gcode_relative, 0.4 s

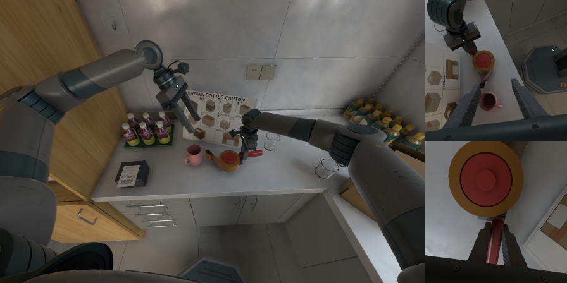R 680 -41 47, 1 0 -100, 94 34 1, 22. L 569 183 329, 0 -42 -91, -100 0 0, 65. Base. Head 12 46. Camera 137 18 707, 68 14 -72, 21 -98 0

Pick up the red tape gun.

T1 G91 G1 X-24.8 Y51.1 Z89.2 A0.0 B0.0 C0.0 S0.0
T2 G91 G1 X-0.4 Y-0.2 Z0.2
